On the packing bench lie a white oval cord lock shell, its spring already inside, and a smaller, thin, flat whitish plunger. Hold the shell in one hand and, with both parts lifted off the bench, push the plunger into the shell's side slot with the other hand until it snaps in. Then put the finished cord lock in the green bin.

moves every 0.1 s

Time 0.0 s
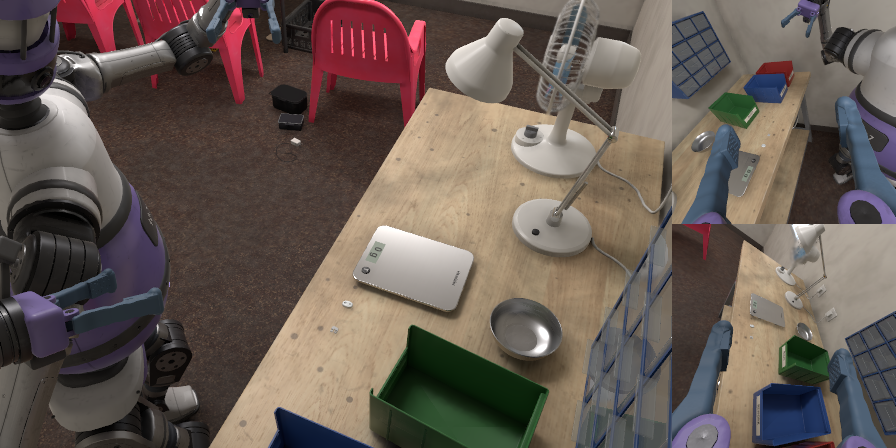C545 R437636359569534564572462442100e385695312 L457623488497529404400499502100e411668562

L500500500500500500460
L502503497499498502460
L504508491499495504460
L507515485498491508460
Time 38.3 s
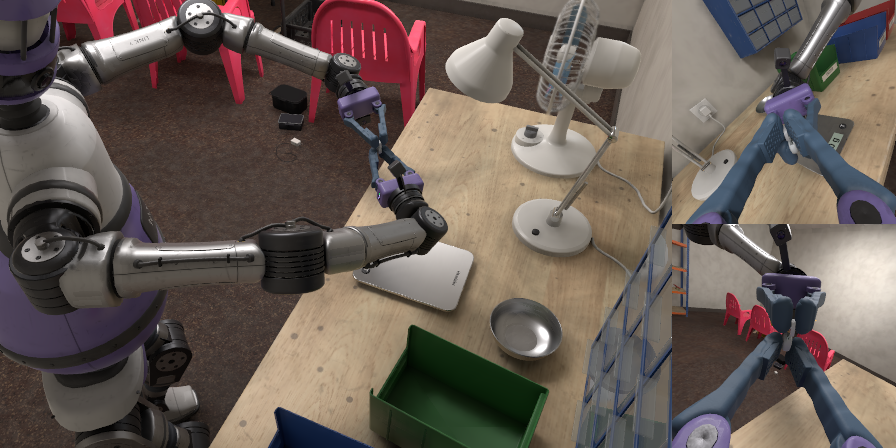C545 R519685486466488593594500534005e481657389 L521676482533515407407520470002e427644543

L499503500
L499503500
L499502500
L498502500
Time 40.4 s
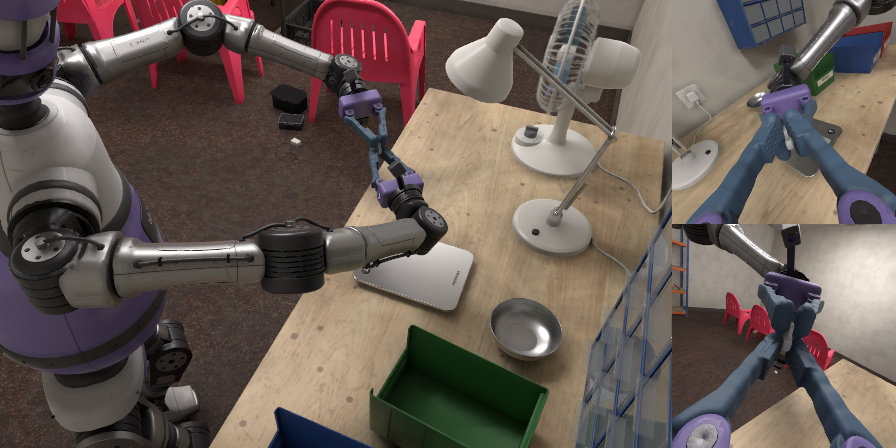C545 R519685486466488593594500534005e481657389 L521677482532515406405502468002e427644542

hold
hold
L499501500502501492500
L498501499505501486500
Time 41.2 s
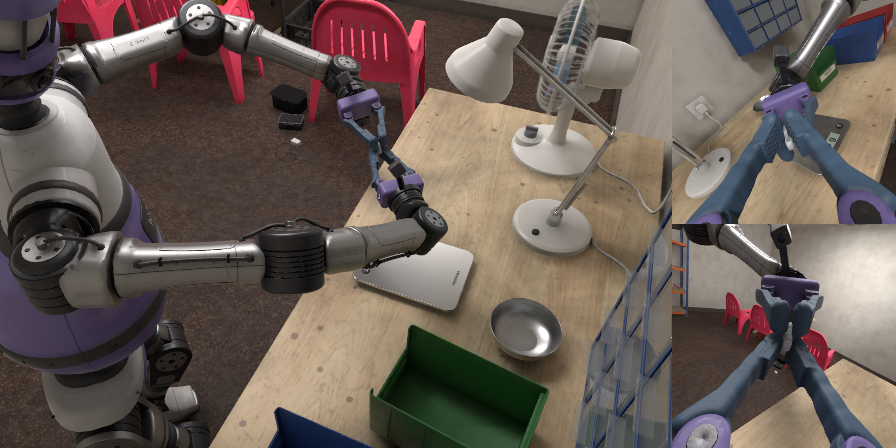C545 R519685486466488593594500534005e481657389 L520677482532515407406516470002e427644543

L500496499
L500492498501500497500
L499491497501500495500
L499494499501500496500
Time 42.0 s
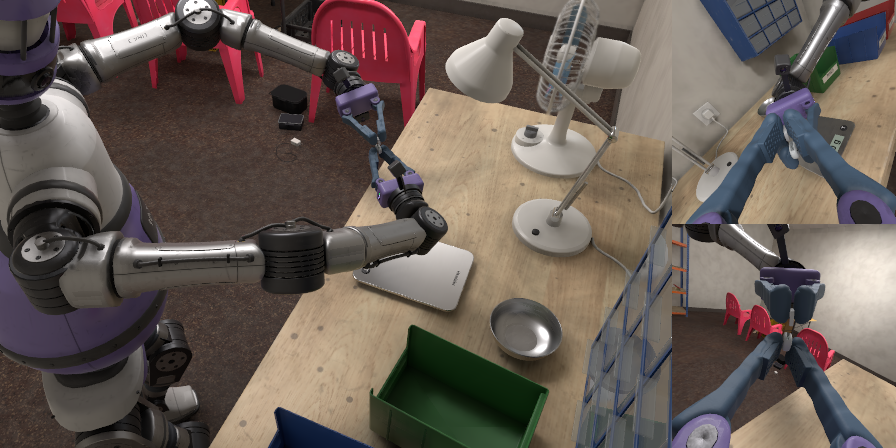C545 R519685486466488593594500534005e481657389 L520674481533515407407521470002e426642544

L502506501
L501507500
L500506500
L499504500
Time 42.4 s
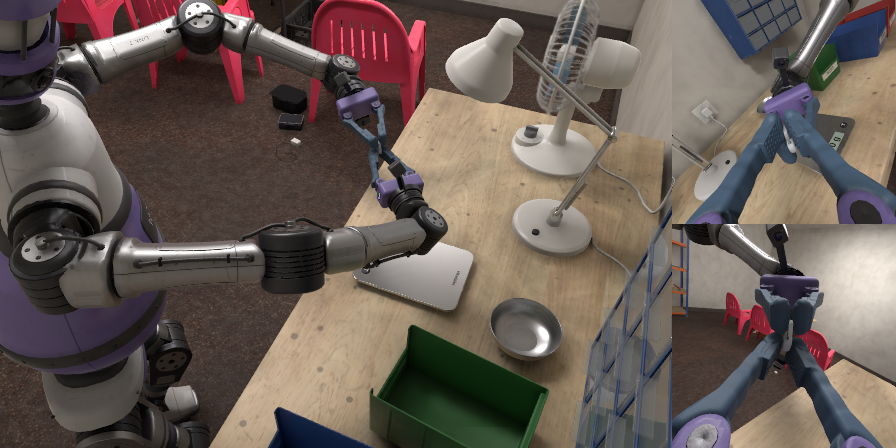C545 R519685486466488593594500534005e481657389 L520677482533515407407521470002e426644543

hold
L499501500499500502500
L499501500499500505500
L501501500500499508500
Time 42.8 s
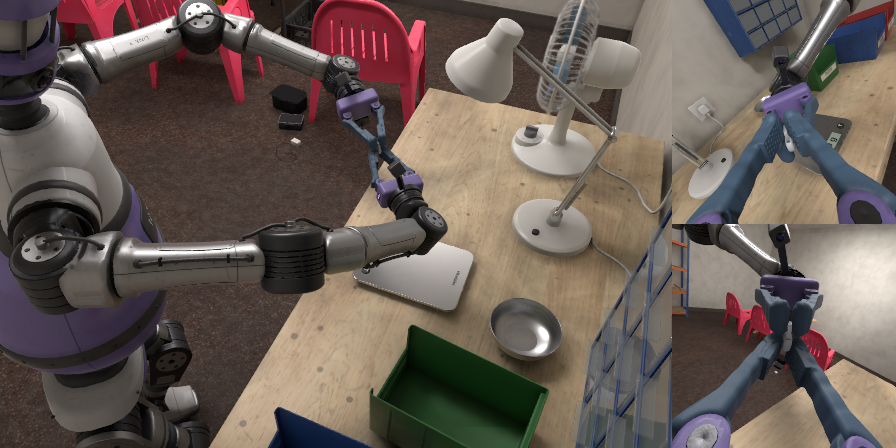C545 R519685486466488593594500534005e481657389 L520677482533515407406516470002e426644543

L502501500501499511500
L502501500503498511500
L502501500505498510500
L501501500507499508500
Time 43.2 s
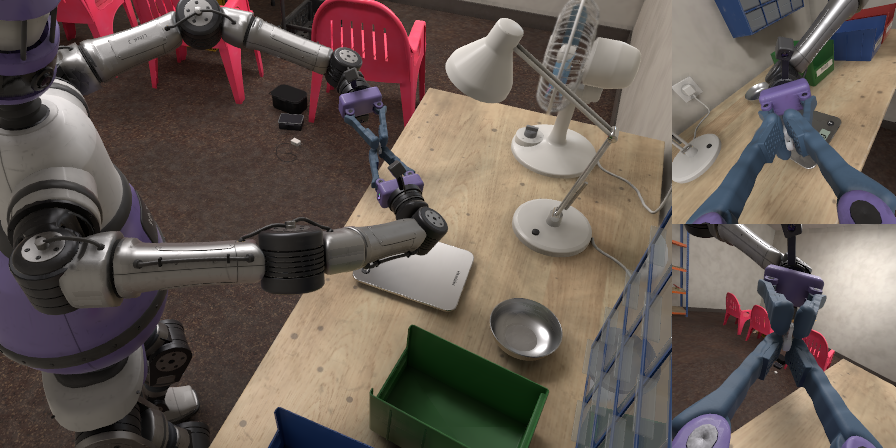C545 R519685486466488593594500534005e481657389 L521677482532526409405503468002e427640541

L500501499508500505500
L500501500507500502500
L500500501505500501500
hold
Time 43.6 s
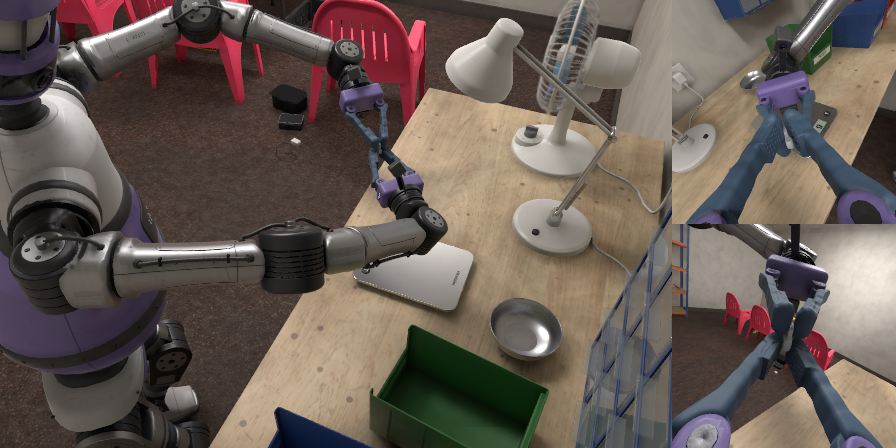C545 R519685486466488593594500534005e481657389 L521677482531535412405503468002e427635538

hold
hold
L500500500496500499500
L500500500492500498500
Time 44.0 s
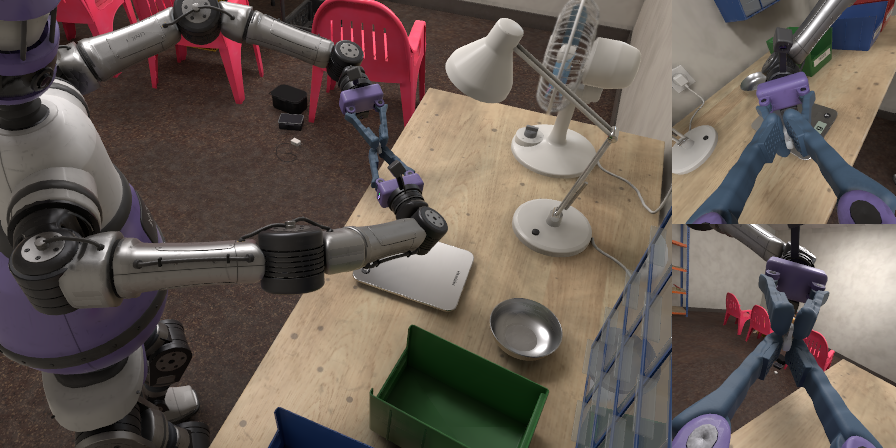C545 R519685486466488593594500534005e481657389 L521677482531532410405502468002e427636538

L500500501491500497500
L500500501491500496500
L500500501491500497500
L500500501492500498500
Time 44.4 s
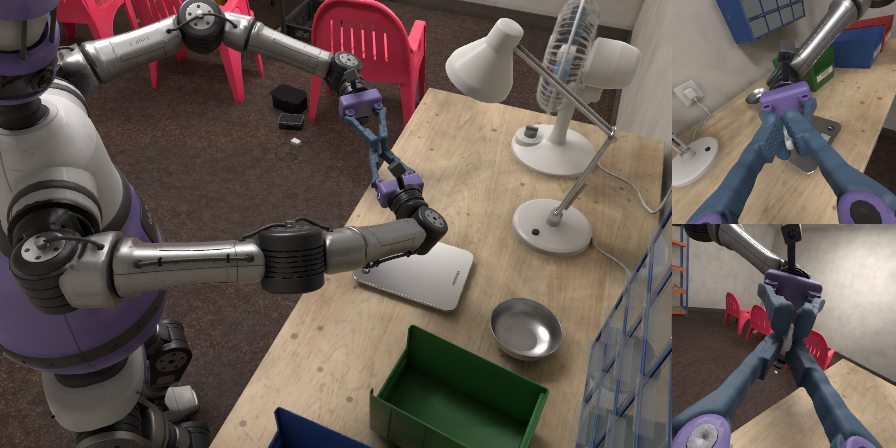C545 R519685486466488593594500534005e481657389 L521677482532517407405502468002e427642541

hold
L500500500499500499500
L500500500
hold
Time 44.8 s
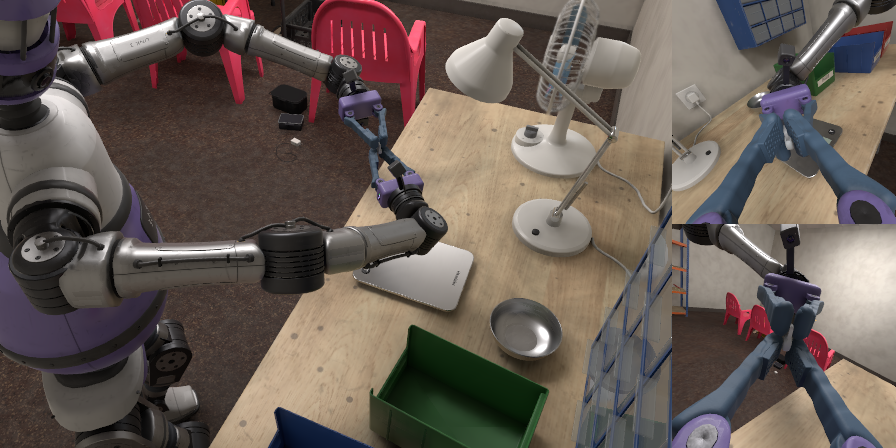C545 R519685486466488593594500534005e481657389 L521677482532515406405502468002e427644542

L500500501500500500510
L500500500500500500506
L500500500
hold
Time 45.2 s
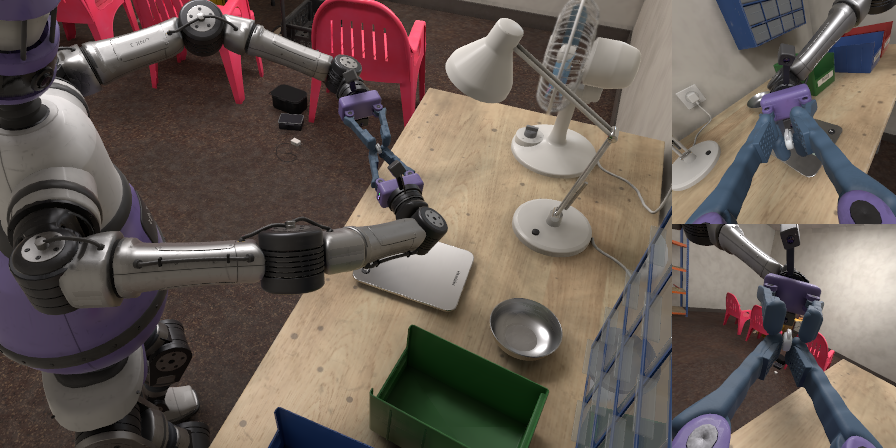C545 R519685486466488593594500534005e481657389 L520677482532515406405502468012e427644542

hold
L501497500
L501493498
L501492497
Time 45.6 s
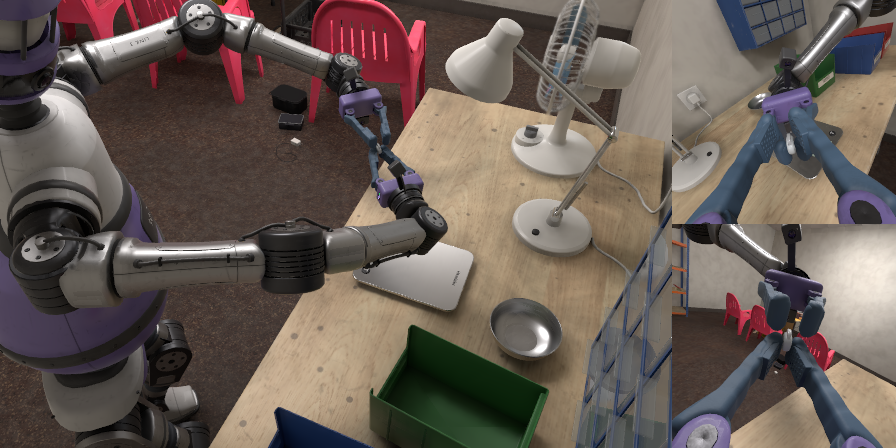C545 R519685486466488593594500534005e481657389 L521675482532515406405502468012e427643542

L501494497
hold
hold
L500499500
hold
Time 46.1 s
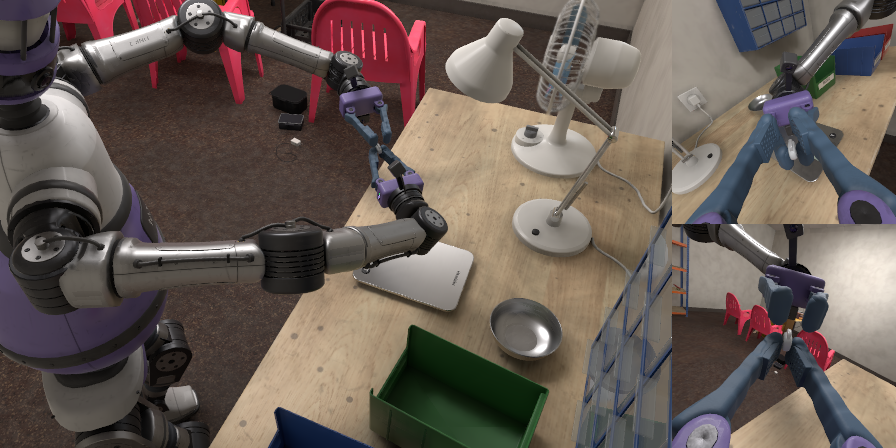C545 R519685486466488593594500534005e481657389 L521674481532515406405502468012e427643541

hold
hold
L500500500500500500488
hold
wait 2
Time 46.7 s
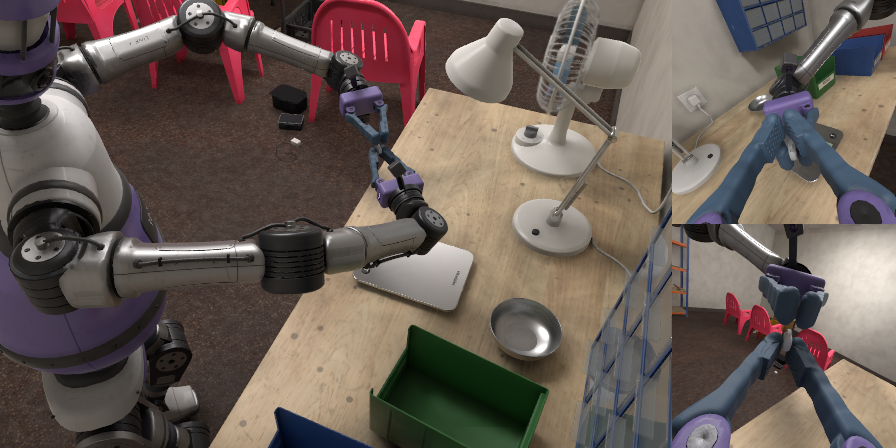C545 R519685486466488593594500534005e481657389 L521674481532515406405502468000e427643541

hold
hold
L500502500
L499505500
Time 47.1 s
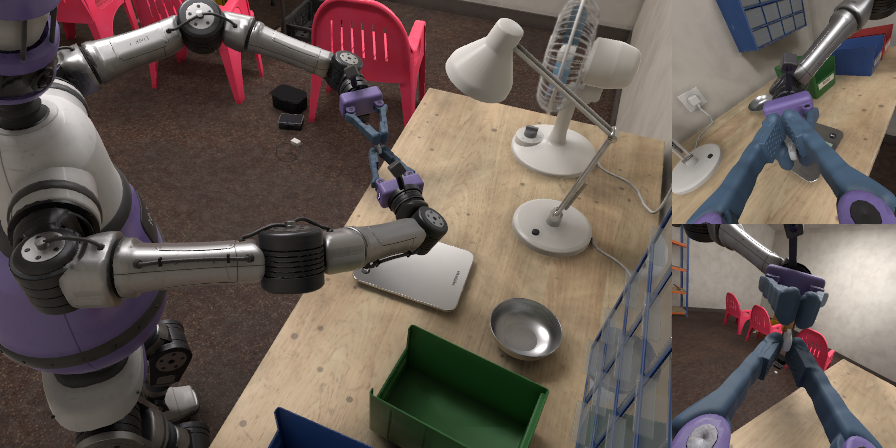C545 R519685486466488593594500534005e481657389 L521674481532515406405502468000e427643541

L499506501
L500506501
L500506501
L500506500
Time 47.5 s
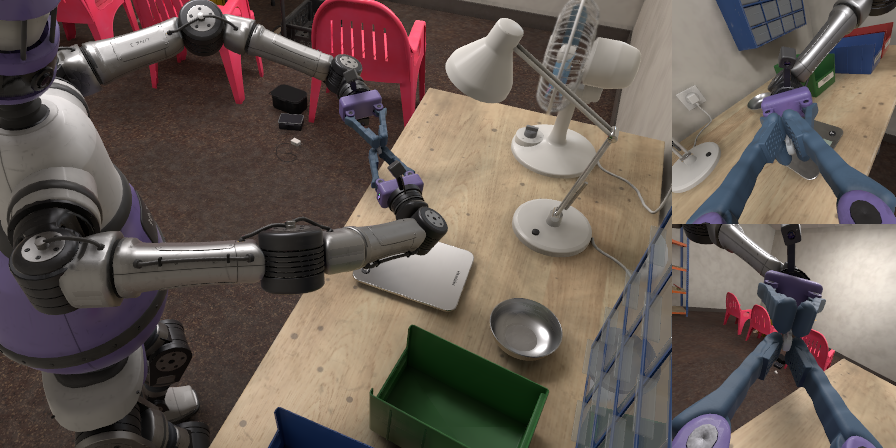C545 R519685486466488593594500534005e481657389 L521677481532515406405502468000e427644541

L500508501
L500509501
L499510501
L499512502
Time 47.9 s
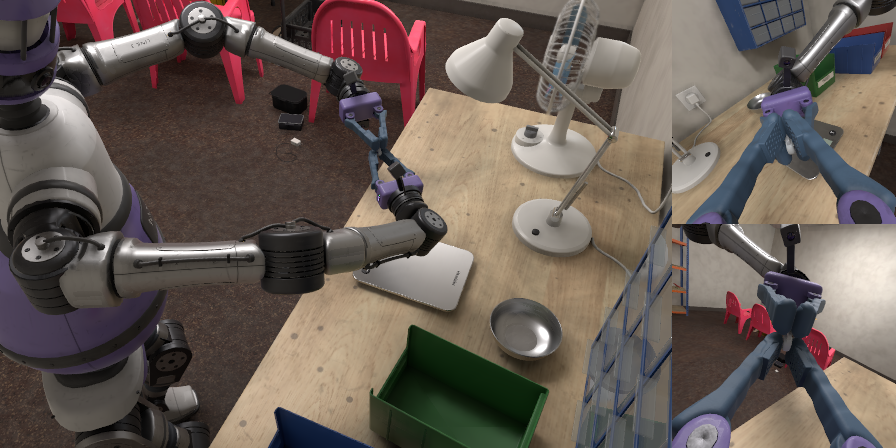C545 R519686486466489593594500534005e481658389 L521678481532514406405503468000e428645541

L500513502
L500514502
L499515502
hold
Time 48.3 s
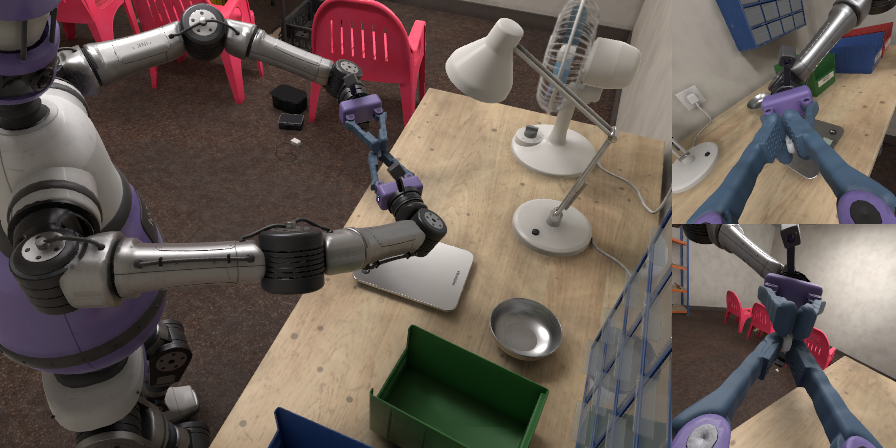C545 R519687486466489594594501534005e481658389 L521679482532513406405503468000e428646541

L499509501
L499502500
L500497500
L500495499
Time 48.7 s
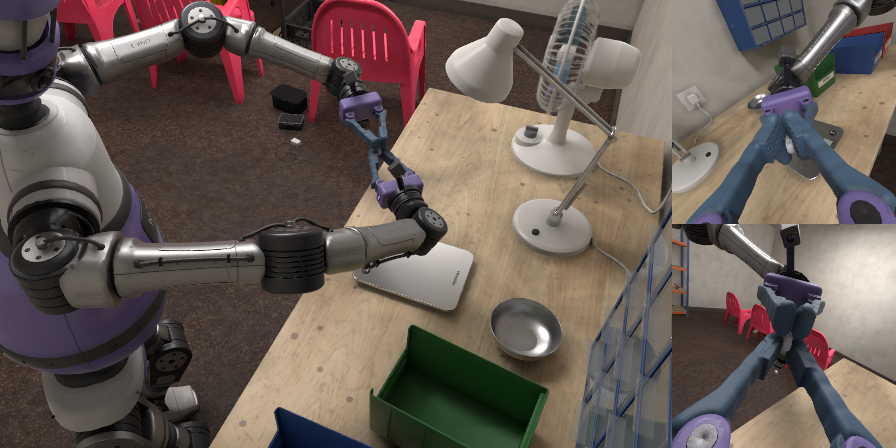C545 R519685486466488593594500534005e481657389 L521677482532514406405503468000e427645541

L500493499
L500492499
L500492499
hold
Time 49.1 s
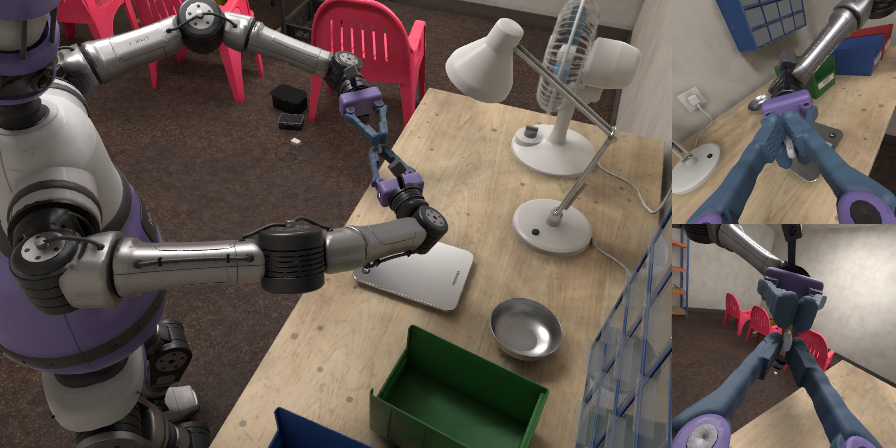C545 R519684486466488593594499534005e481657389 L521674481532515406405502468000e427642541

hold
hold
hold
R503507489499501501500 L497494505500500500540
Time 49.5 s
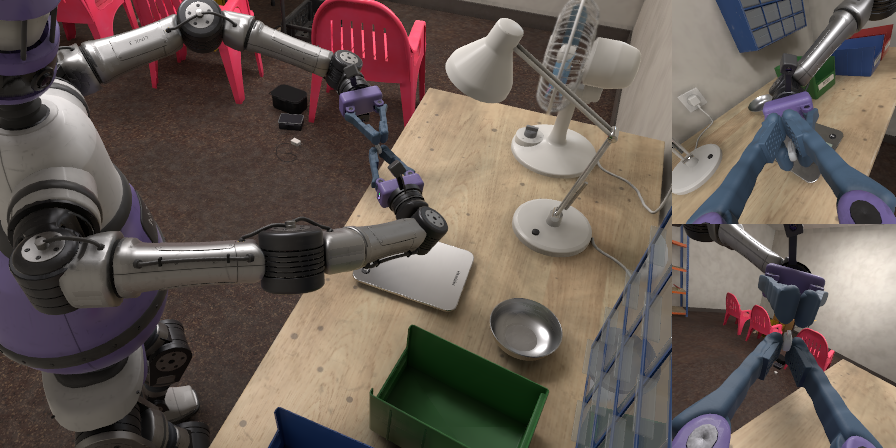C545 R519685486466488593594500534005e481657389 L521674481532515406405502468000e427642541

R507512478499503502500 L494489511500500500540
R508508472497508504500 L488489517500500500540
R507501472495513506500 L482493520500500500540
R506498472494515507500 L478495523500500500520e480491526
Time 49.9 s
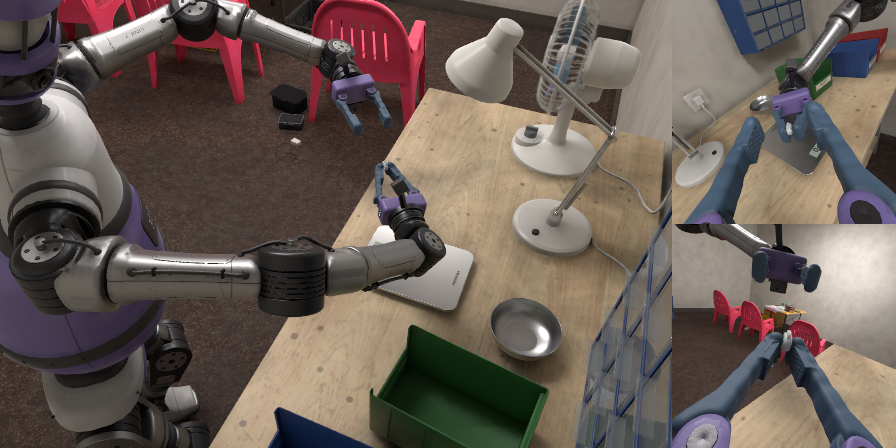C545 R522688475479490597597507522005e481654375 L516670488532515407405502468056e422637548

R505498472494515507500e493483454 L477497522
R505499472493515507500e490490453 L479499520
R506498472494515508500 L482500518
R506497472494515507500 L485499514
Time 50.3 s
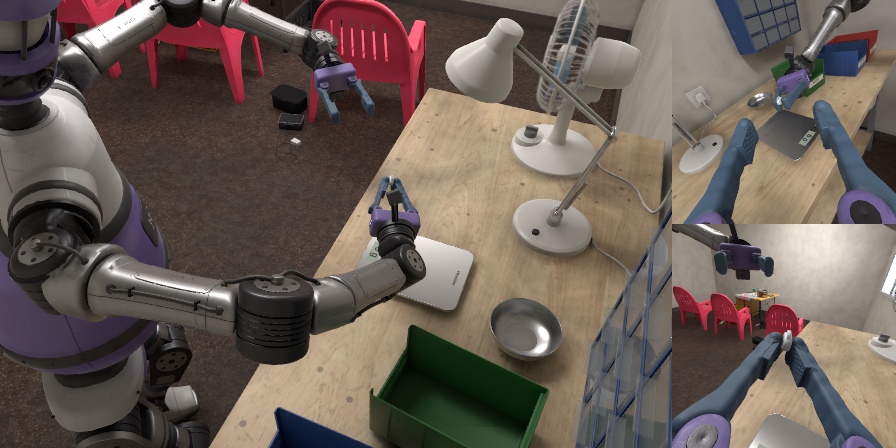C545 R525687462503499600598519497005e477648355 L507669497533515407405502467060e414635558

R505499473494514507500 L489500510
R505500472494514507500 L495500505
R506500472494515507500
R506500472494515508500
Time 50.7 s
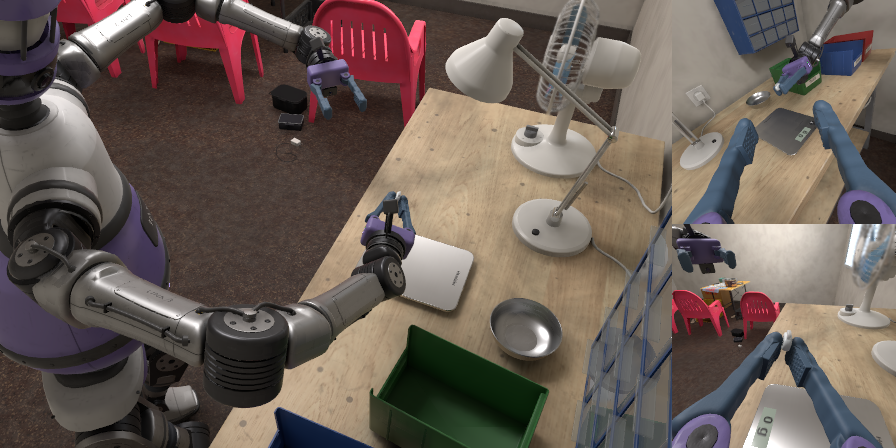C545 R527687450525509596592528473005e469645340 L504669500532515407405502468060e411634560

R505500472494515508500
R505499472494515507500
R505500472494515507500 L500500500
R504501474494514507500
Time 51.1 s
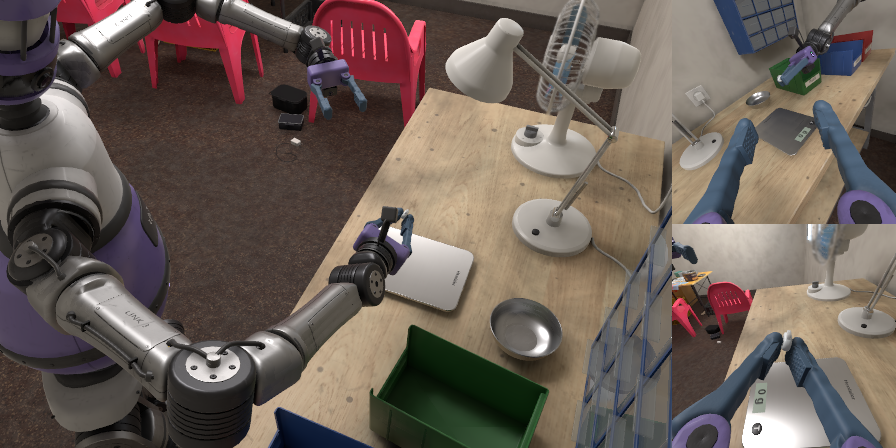C545 R529686437545522587579535450005e461647328 L504669500532515406405502468060e411634560

R503502476495512507500
R504501474495513506500
R506500471494515506500
R507499470494515507500
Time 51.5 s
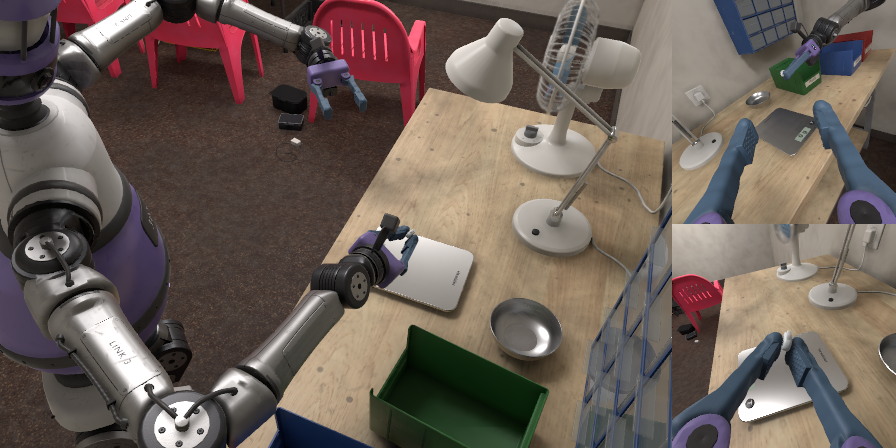C545 R530687425559534573563537432005e453658319 L504669500532515406405502468060e411634560

R506499471494515507500
R505500471494515507500
R504500471494516507500
R504500471494515507500
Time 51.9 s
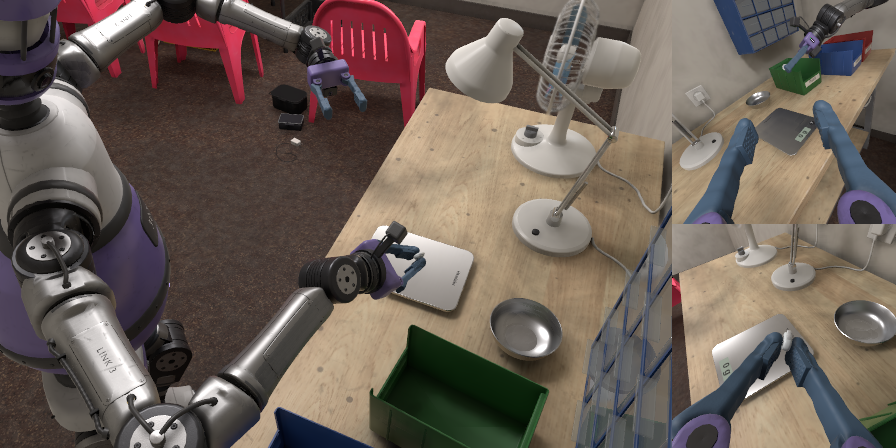C545 R532687412569547555541536417005e449657316 L504669500532515406405502468060e411634560

R504501471494515507500
R504502471494515508500
R504502471494515508500
R504501471493515507500
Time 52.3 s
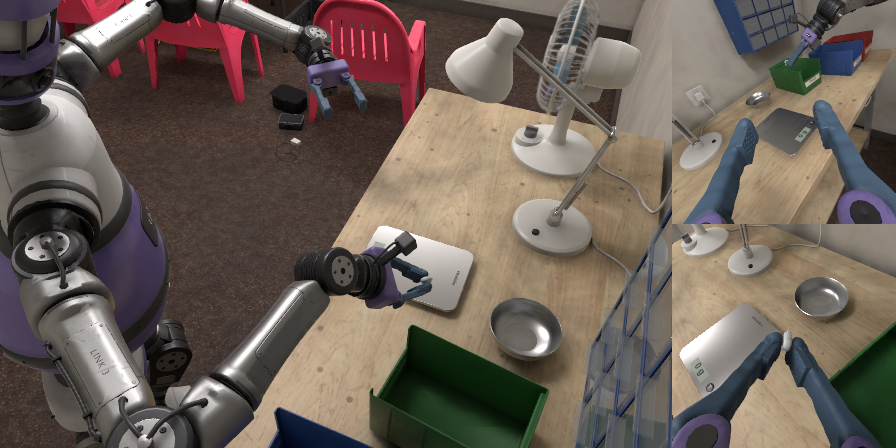C545 R534688399573559534517532407005e447656315 L504669500532515406405502468060e411634560

R503501471493515507500
R503502471494516507500
R503502470494516507500
R503501470494515508500
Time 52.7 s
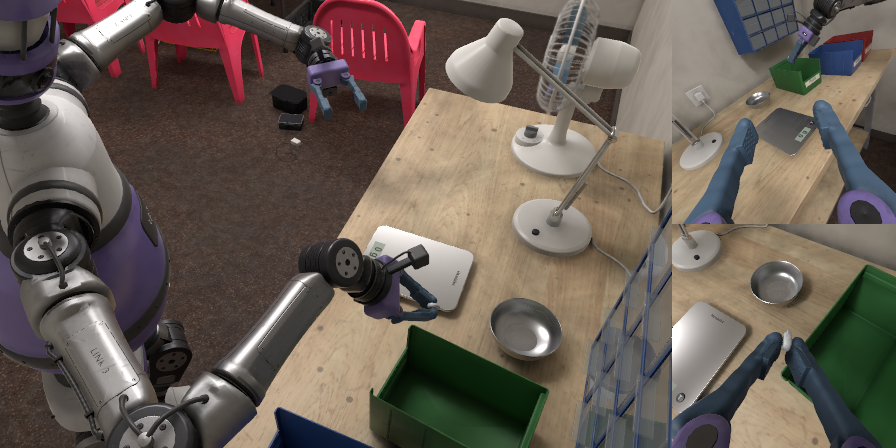C545 R535688386571569510491523403005e448655316 L504669500532515406405502468060e411634560

R503501470494515508500e507495505
R503502470493515507500e508495505
R503502471493515507500e507497506
R502503472494515507500e507499506
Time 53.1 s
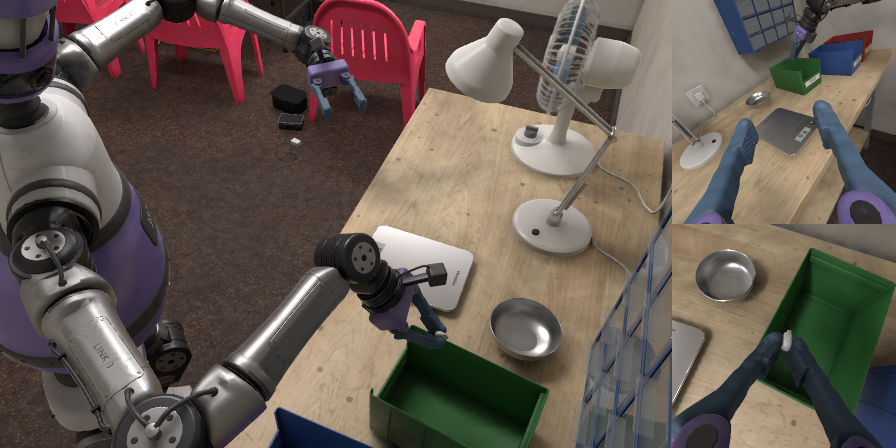C545 R536689372563577488467512406005e451653318 L504669500532515406405502468060e411633560

R502502474495514507500e507498506
R501502478495512506500
R501502481496510504500
R501501488497506503500
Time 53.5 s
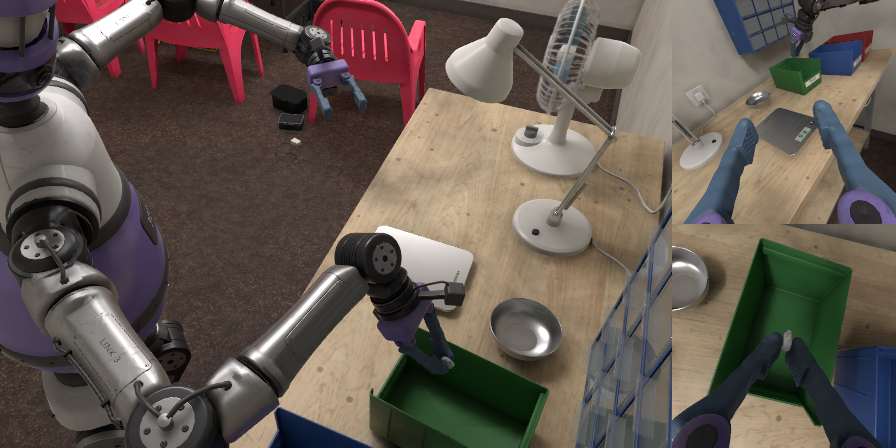C545 R537690362552581471449502414005e454653320 L504669500532515406405502468060e411633560

R500500495
hold
R500500500
hold
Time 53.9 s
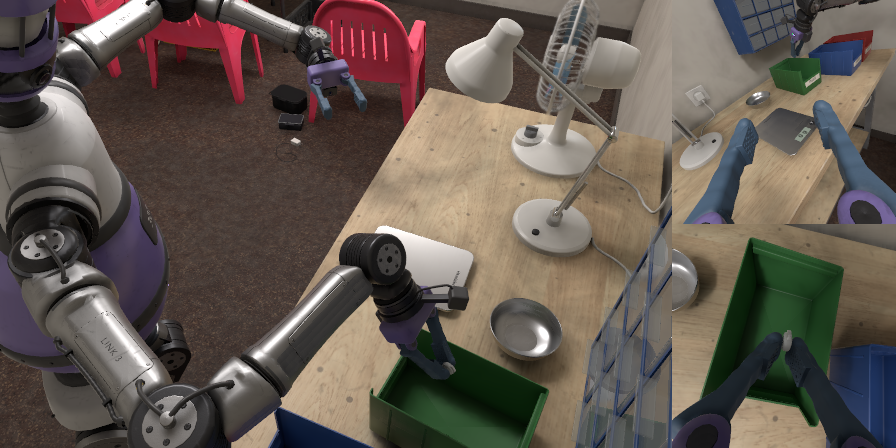C545 R537690361550581469448500415005e454653320 L504669500532515406405502468060e411633560

R506510497
R514525493
R521538489500499499500
R524543487500498499500
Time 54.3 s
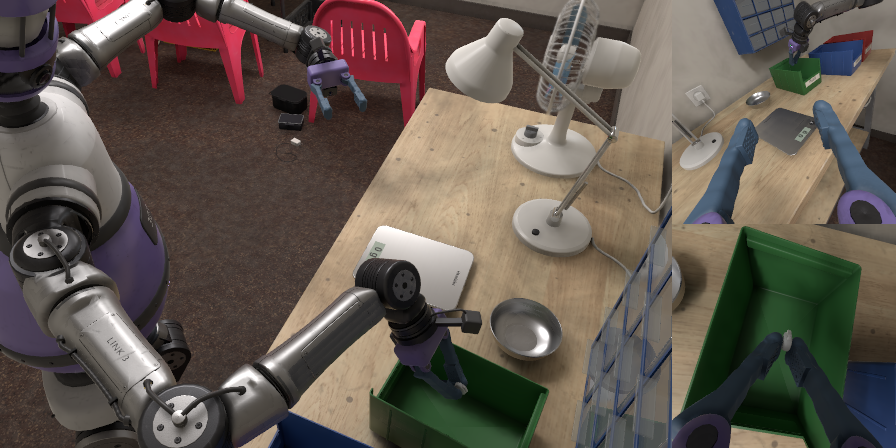C545 R544702357550581470448500414005e455655321 L504669500532515406405502468060e411633560

R525545486
R525545486e510509510
R522540488
R518532490
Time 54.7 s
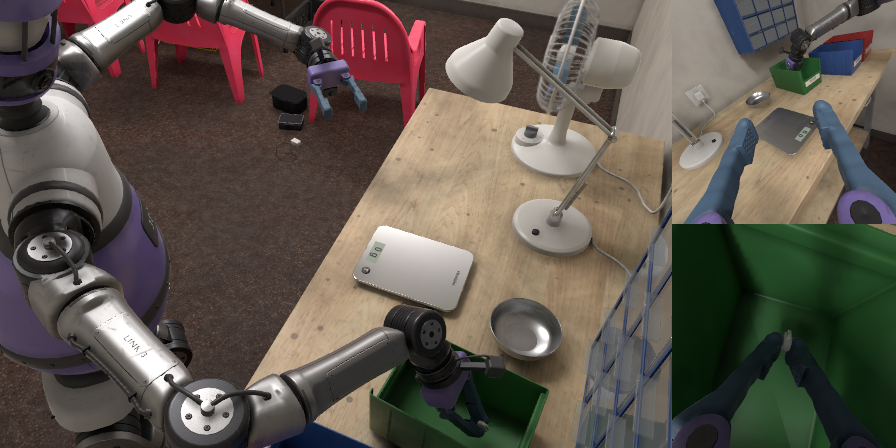C545 R554721351550581470449500414005e459660325 L504669500532515406405502468060e411634560

R513524492
R509518494
R506510498
hold
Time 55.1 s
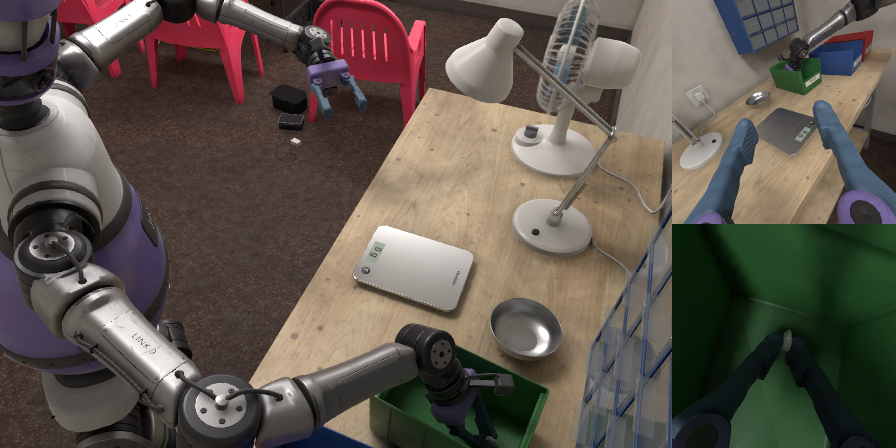C545 R558727349551581470449500414005e461663328 L504669500532515406405502468060e411634560

R500500500
hold
R500500500500500500526
R500500500
hold
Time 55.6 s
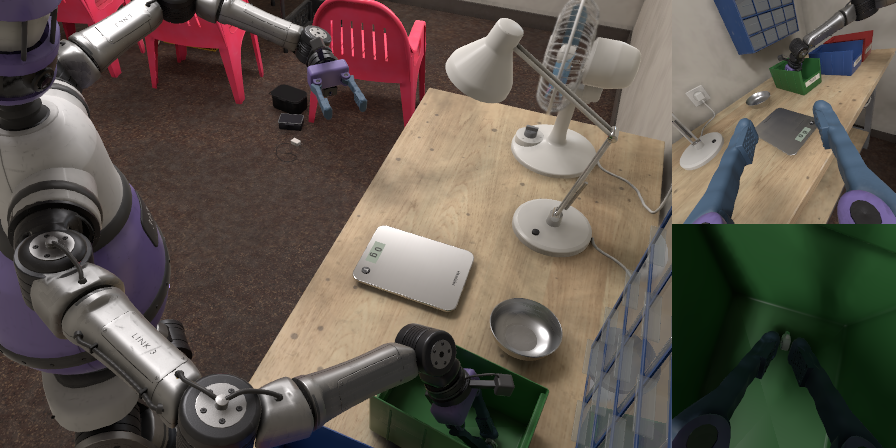C545 R558727349551581470449500414022e461663328 L504669500532515406405502468060e411634560

hold
hold
R498496501
R495490503
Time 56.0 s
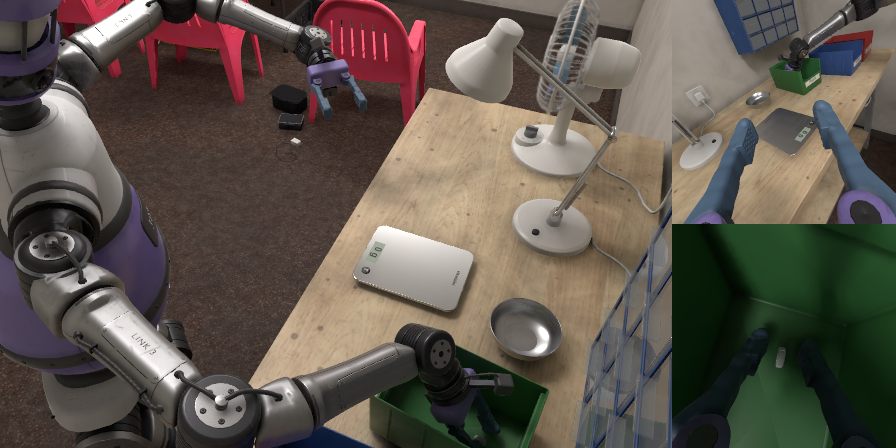C545 R557727349551581470449500414032e461663328 L504669500532515406405502468060e411634560

R489479506
R482468510
R479461512
R478459513
